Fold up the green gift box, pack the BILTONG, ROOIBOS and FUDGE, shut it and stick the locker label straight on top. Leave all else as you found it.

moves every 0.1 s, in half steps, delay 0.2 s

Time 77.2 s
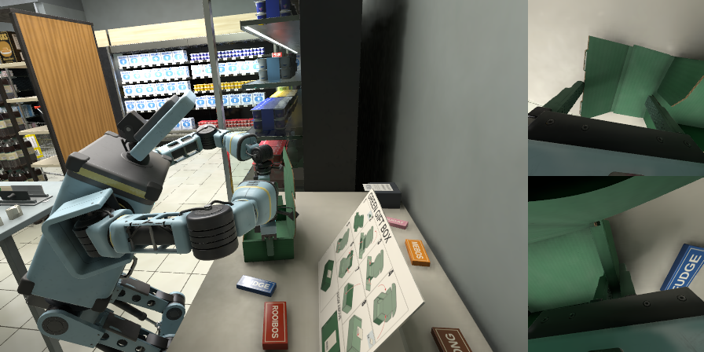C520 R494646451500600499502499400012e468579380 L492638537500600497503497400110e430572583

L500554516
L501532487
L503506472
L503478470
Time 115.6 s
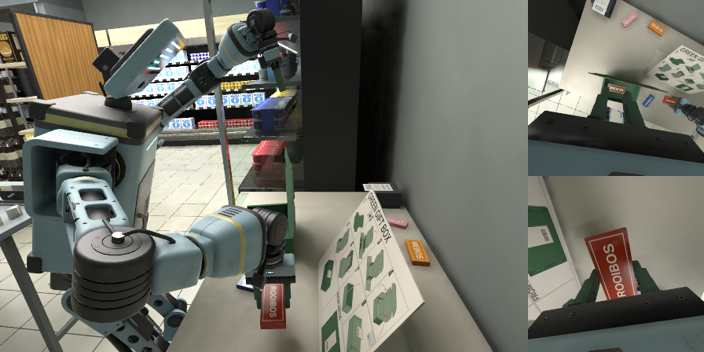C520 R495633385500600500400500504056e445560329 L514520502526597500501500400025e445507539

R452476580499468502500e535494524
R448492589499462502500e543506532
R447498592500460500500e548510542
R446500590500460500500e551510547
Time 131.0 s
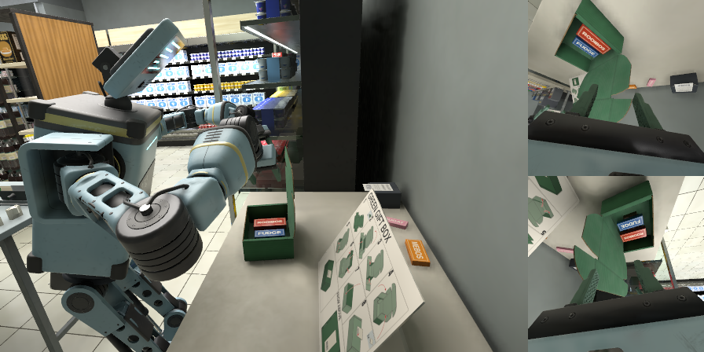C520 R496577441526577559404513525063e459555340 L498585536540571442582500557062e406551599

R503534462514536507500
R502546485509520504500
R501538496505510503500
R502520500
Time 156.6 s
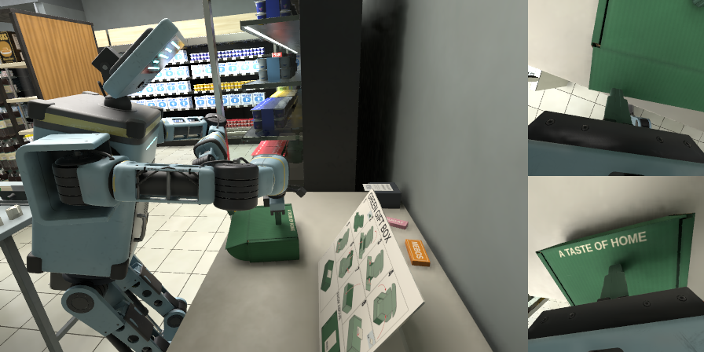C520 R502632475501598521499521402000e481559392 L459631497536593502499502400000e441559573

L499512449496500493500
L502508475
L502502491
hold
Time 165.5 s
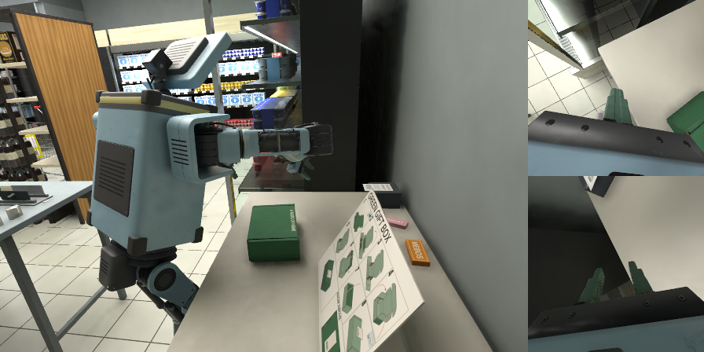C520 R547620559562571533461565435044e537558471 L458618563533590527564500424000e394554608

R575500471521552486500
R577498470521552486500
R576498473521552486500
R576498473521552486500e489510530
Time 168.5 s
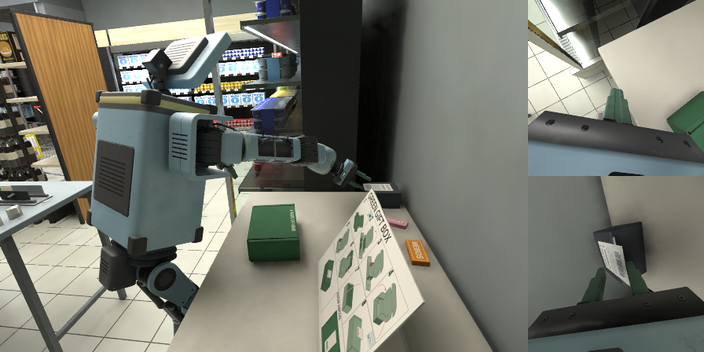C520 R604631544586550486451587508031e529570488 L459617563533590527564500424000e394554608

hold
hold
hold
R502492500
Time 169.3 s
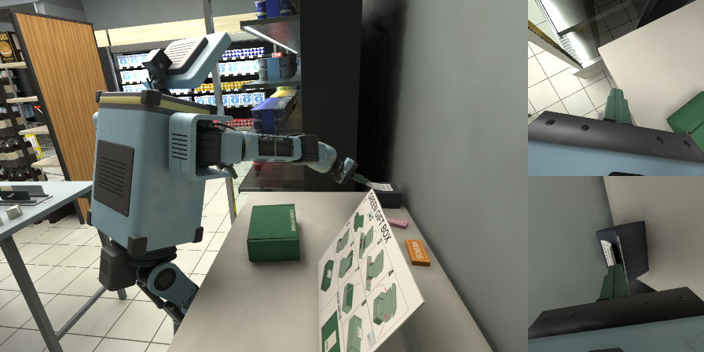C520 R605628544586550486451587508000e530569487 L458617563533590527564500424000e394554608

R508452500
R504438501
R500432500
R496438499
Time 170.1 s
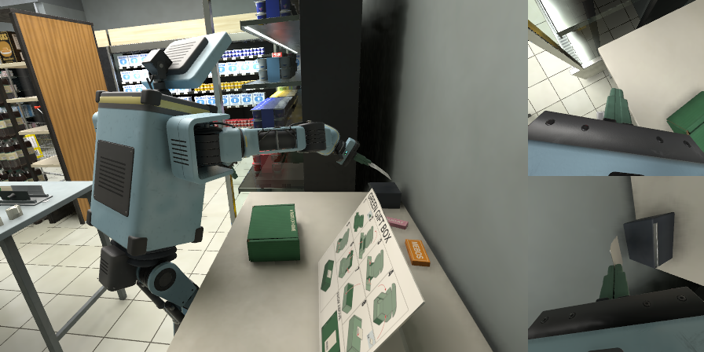C520 R606606544586549486451587508000e534558482 L459617563533590527564500424000e394554608

hold
hold
R462478514500484500500
R425454529500466500500
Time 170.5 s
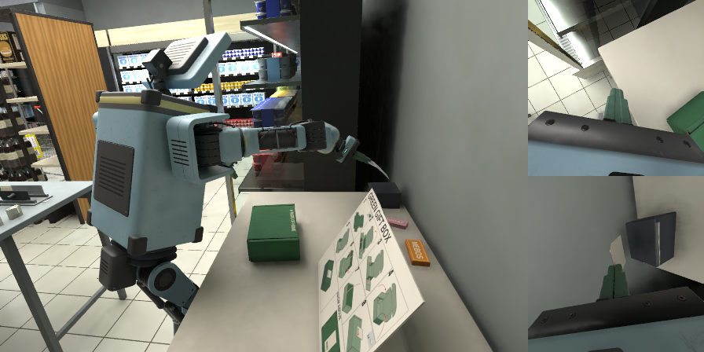C520 R605604544586549486451587508000e534556481 L459618563533590527564500424000e394554608

R411442531500462500500
R411448531500462502500e512462456
R412448535500462502500
R412448535500462500500
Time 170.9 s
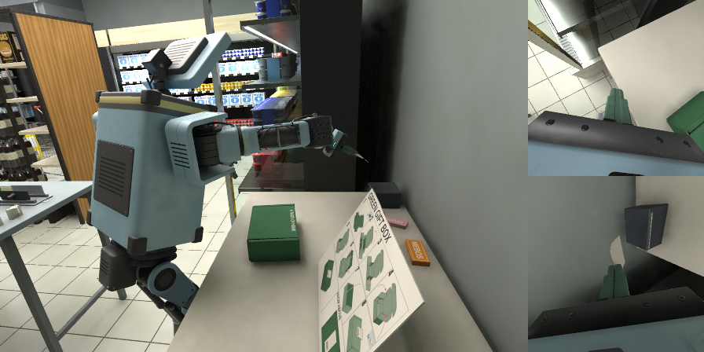C520 R590595549587550506450587497000e537551472 L458617563533590527564500424000e394554608

R411446533500462500500
R411446533500462500500
R409448533500462500500
R409448533498462500500e498468490
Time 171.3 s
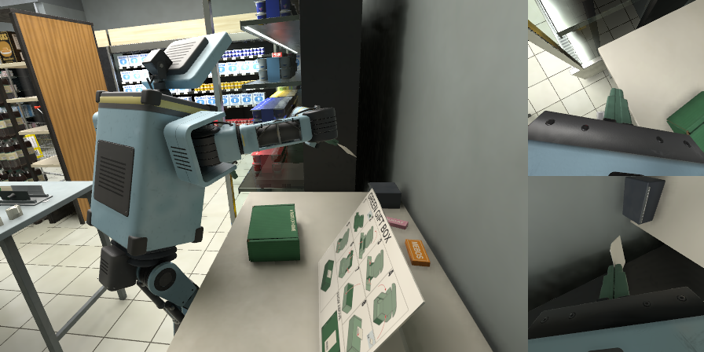C520 R570583556581550531453587483000e539544465 L459618563533590527564500424000e394554608

R412446535498466500500
R417450531500472500500
R449470519500484502500
R483490506
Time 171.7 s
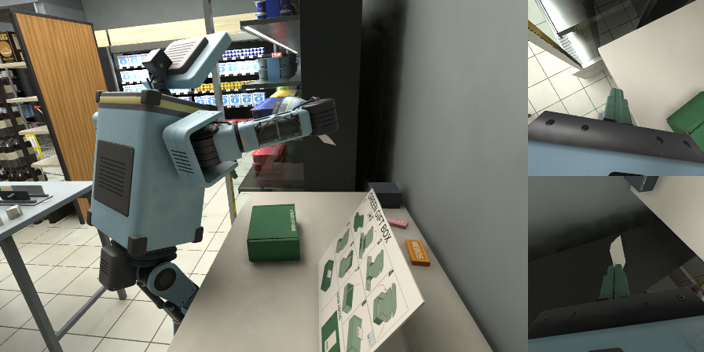C520 R550572564570550551460587470000e538538463 L459617563533590527564500424000e394554608

hold
hold
B500500499
B497500494
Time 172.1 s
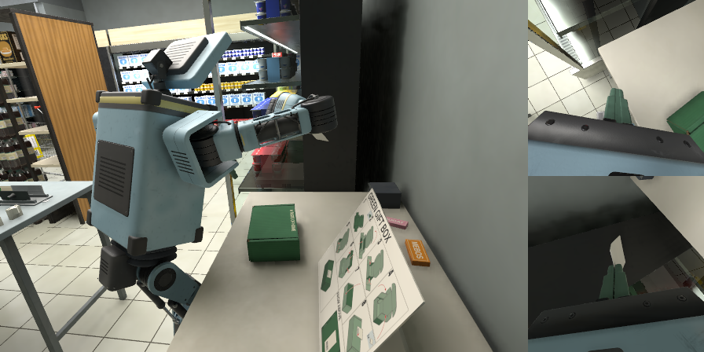C520 R546569565567551554460586469000e538536464 L459618563533590527564500424000e394554608

B491501483
B484501471
B478502459
B473503449
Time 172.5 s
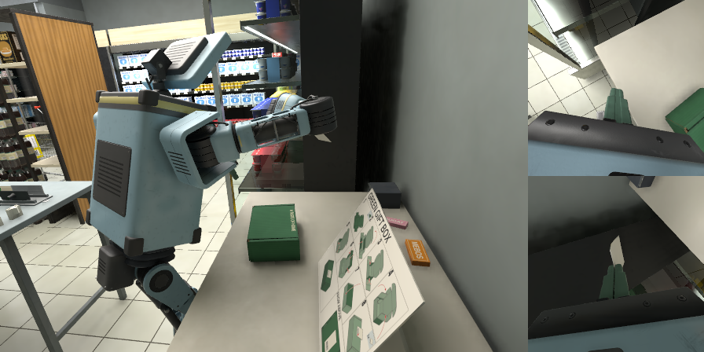C520 R547569561569551552459586470000e536536460 L460618561533591526563500422000e396554607

B469504441
B465504434
B462504429
B461505426
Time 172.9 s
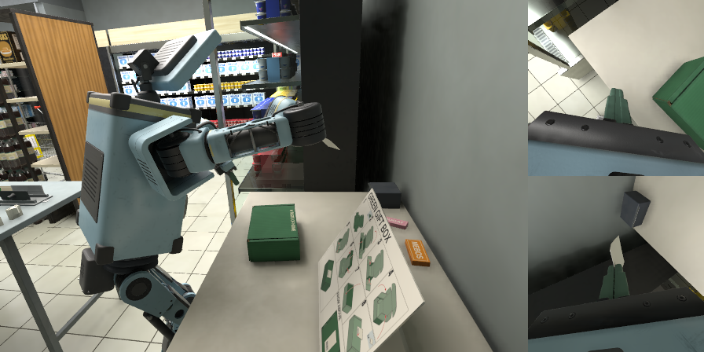C520 R548569525577551540455586477000e523536432 L462618541537591520548500412000e406554599

B461505425
B461505425
B462505428
B465505433
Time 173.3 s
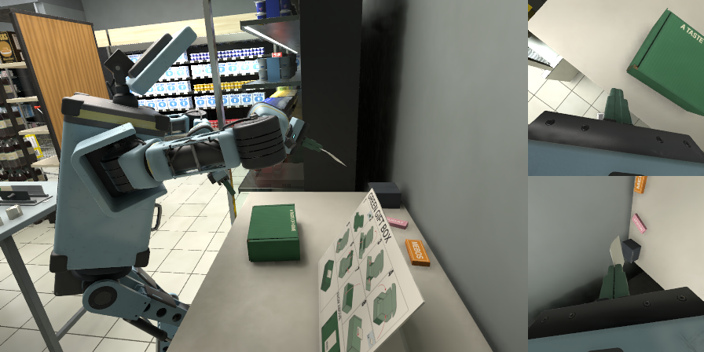C520 R542569484583550524451586487000e495536395 L461617517541590513530500404000e419554583

B469504440
B473503448
B478502458
B484501469
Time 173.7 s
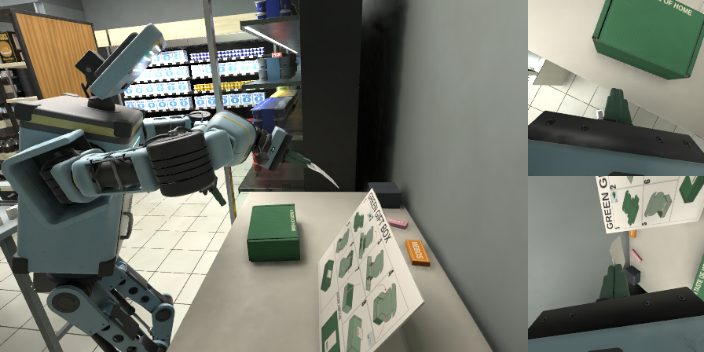C520 R525569442586550504450586498000e463536367 L453617492543590503507500400000e427554567

B490500481
B496500492
hold
hold
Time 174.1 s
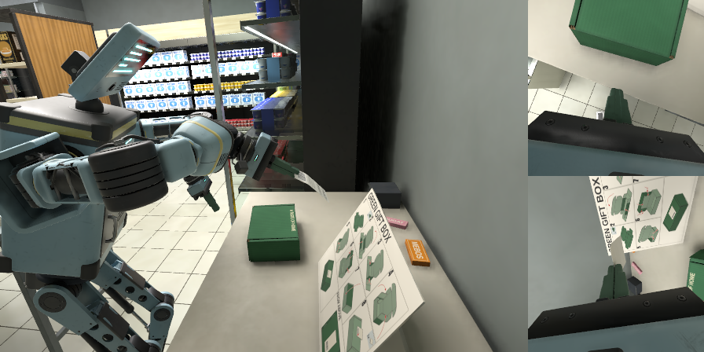C520 R517569427586550497450586502000e445536356 L449617483543590500499500400000e430554559

hold
hold
R482524534 L538500511492502508500
R468552570 L578502524484506517500
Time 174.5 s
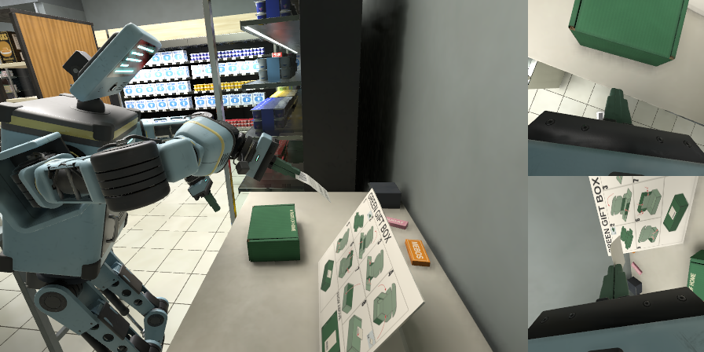C520 R517569427586551497450586502000e445536356 L450618483543590499499500400000e430554559

R464564587 L595504534481506521500
R464560585 L595502532479506522500
R461560582e533524582 L589500527478506520500
R460560580 L589500527480506519500
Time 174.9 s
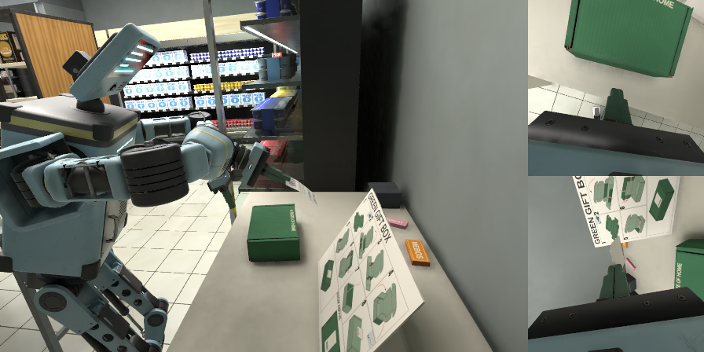C520 R511578439586551497449586502000e451540365 L463618487533594490496490401000e426554566

R463560582 L590500529480506519500
R465560581 L590502529480506519500
R467554572500502498500e511526586 L583502525484506517500
R467548566e507502585 L574502523485506514500
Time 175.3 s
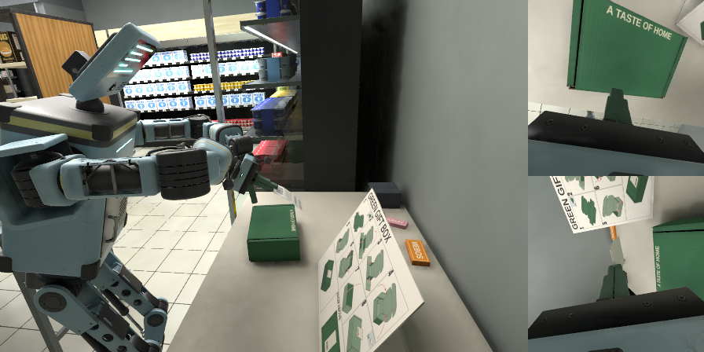C520 R502593460586551497449586502000e457546384 L485618494514595471495472404000e425557567

R470542559e502486580 L565502521487504514500
R476536551e498492566 L556502519490502511500
R481532546e495494561 L551498516493502506500
R483530537e493494553 L543502514495502505500
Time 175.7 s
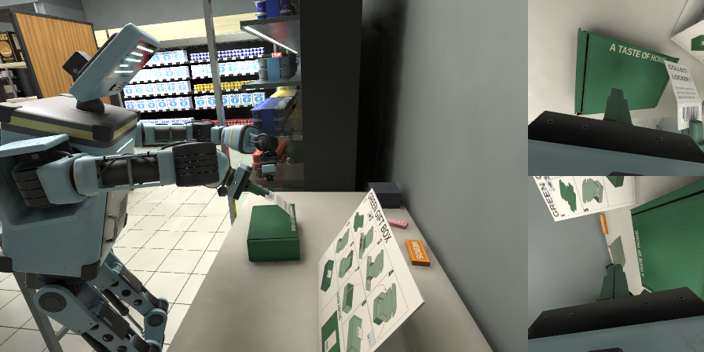C520 R495603474587549496451587503000e458549402 L501618499502592460495460408000e430562556

R486518526 L531502509497500505500
R491510515 L518500506499500502500
R497506505
hold
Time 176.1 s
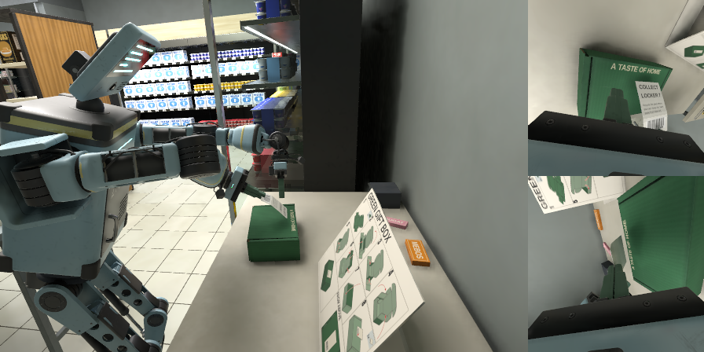C520 R492608481587550496450587503000e457548414 L509618501498590456496456410000e435562541

hold
hold
hold
hold
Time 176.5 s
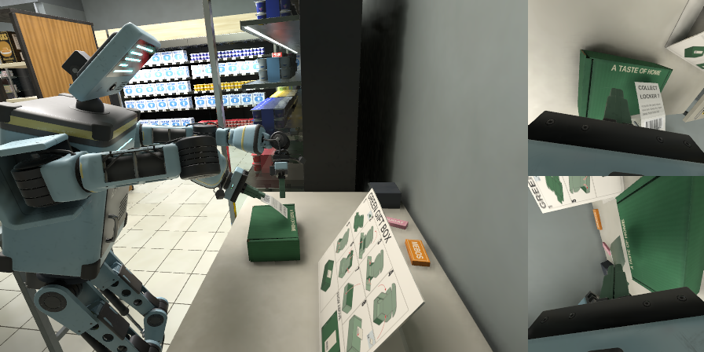C520 R491609481587550496450587503000e457549414 L510618501498590456496456410000e435562539

hold
R500498502
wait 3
R500534502500498500500
R499564502498496500500
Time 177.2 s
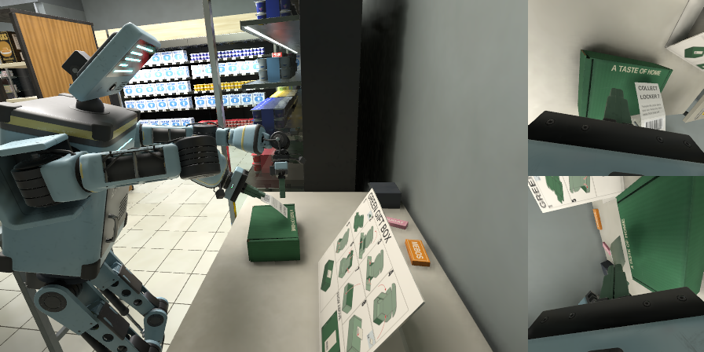C520 R492608481587550496450587503000e457548415 L510618501498590456496456410000e435562539

R492560502
R486538501 L500500494
R484532500 L496504466500498500500
R485532500 L490510436498496500500
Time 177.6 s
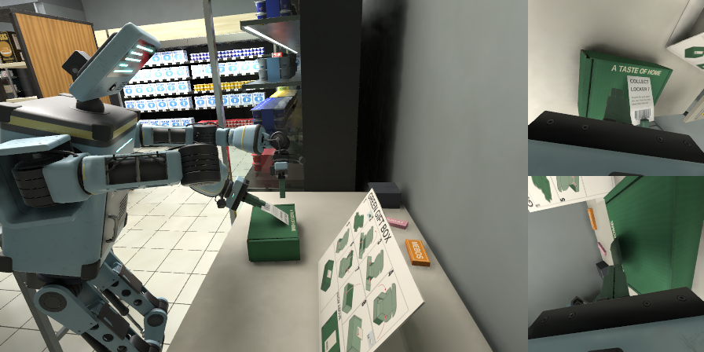C520 R491618482587550497450587501000e457554416 L510618501498590456496456410000e435562539

R492532500 L491518424
R496530501 L496524427
R500522500 L498532443
R502514500 L499534463
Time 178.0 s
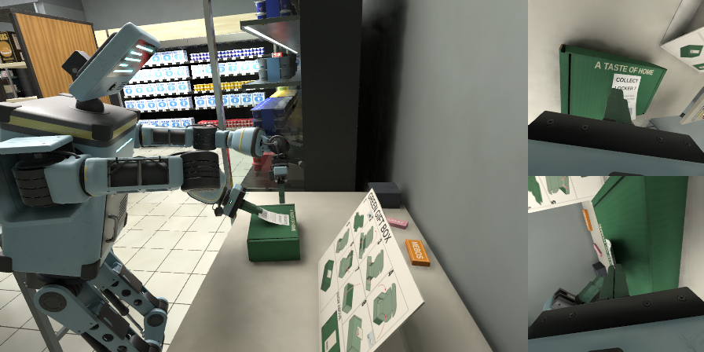C520 R488625482587550497450587501000e456559418 L508620490498590456497456410000e436564536

R502506500 L499538482
R500502500500500500513 L500538494
L500524500
hold
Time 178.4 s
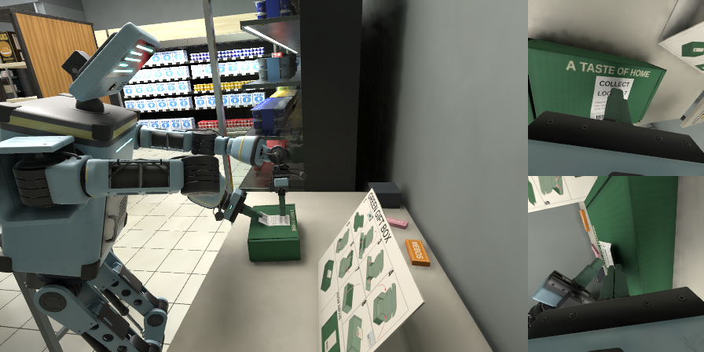C520 R488629482587550497450587501000e455562419 L508628481498590456497455410000e436567527

L500510502502500500500
R496498501
R488492501
R478486502
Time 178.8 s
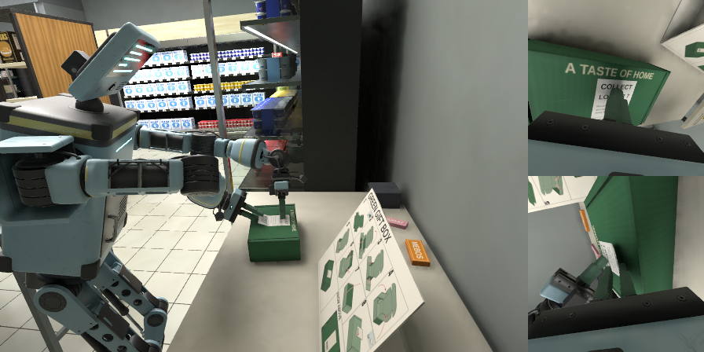C520 R488629482587550497450587501013e455562419 L508629481499590455497455411000e436568526

R464478503e501478510
R454472499500500500507e499460521 L500506500
R452464481e502448510 L496488501
R455460460e503440495 L490472501
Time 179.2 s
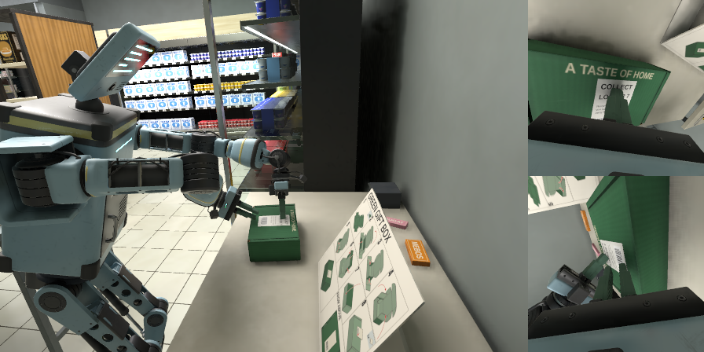C520 R482626482586550497450587501013e455559420 L508629481499590456497456410000e436568526

R467464442e506448474 L471476501
R479470435e508462457 L451490502
R484476428 L452516504
R486468421 L475526500
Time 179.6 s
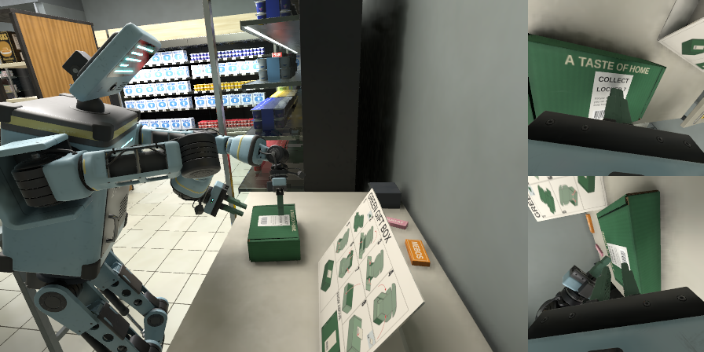C520 R473617474587550498450587501020e456547419 L505625481499590456497456410000e435566535

R487474431 L492532500
R493486465
L498500500
L496480499
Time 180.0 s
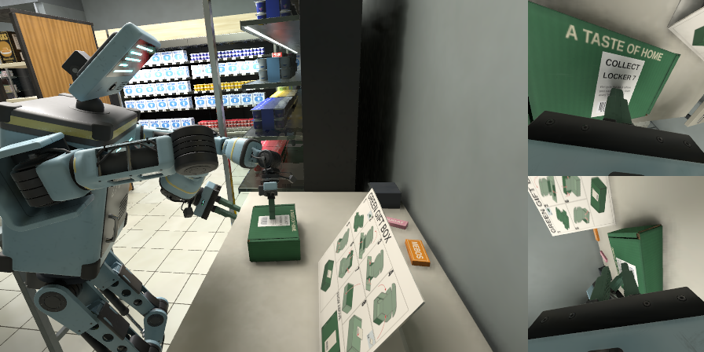C520 R469611458586550498450586501020e458541406 L499629481499590456497456410000e433569543

R502500500 L480470501
L453480502
L443506502
L466528503
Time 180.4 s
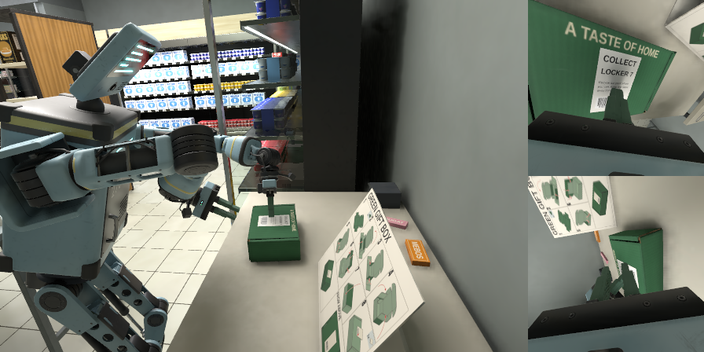C520 R469611457586550497450586501020e458541405 L497626481499590456497456410000e433567546

L492532500
hold
L501494498
L502462500
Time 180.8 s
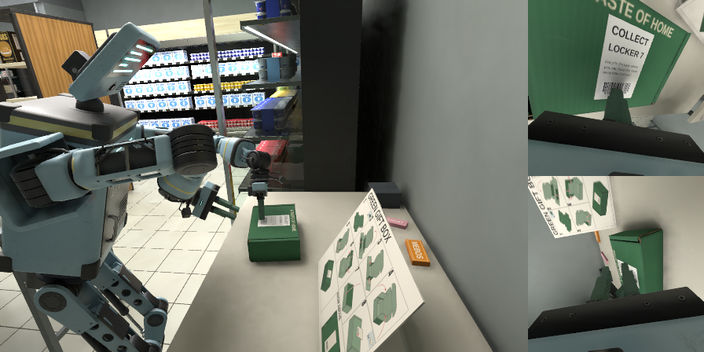C520 R469611457586550497450587501020e458541405 L489629482499590456497456410000e430569553

L497438513500500500520
L488440542e487464547
L481452563e478470561
L480454569e473474563
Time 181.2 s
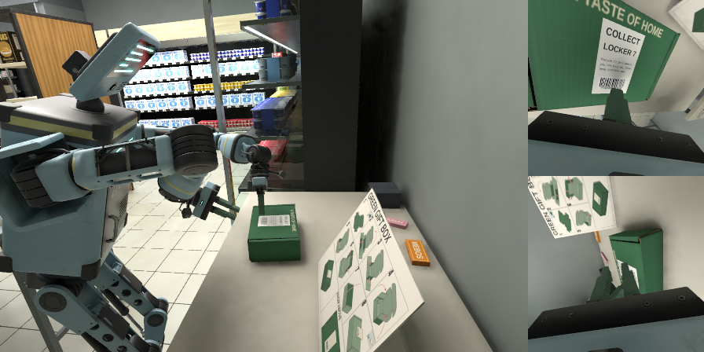C520 R469611457586550497450586501020e458541405 L489622483499590456497456410004e430566555

L482456567498500500500e471478555
L485460562
L488468549
L491482529
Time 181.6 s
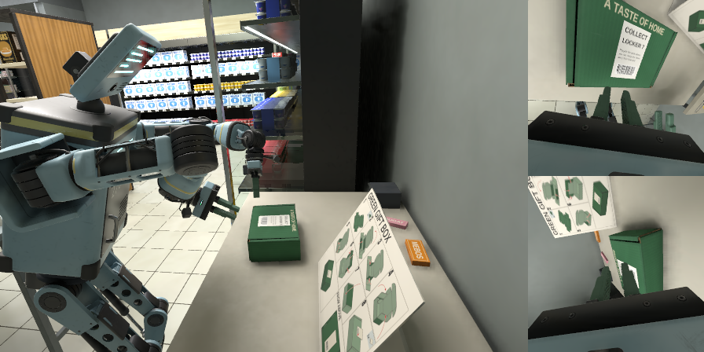C520 R469611457586550497450587501020e458541405 L484612497499590456497456410020e424560568

L495490514
hold
hold
hold
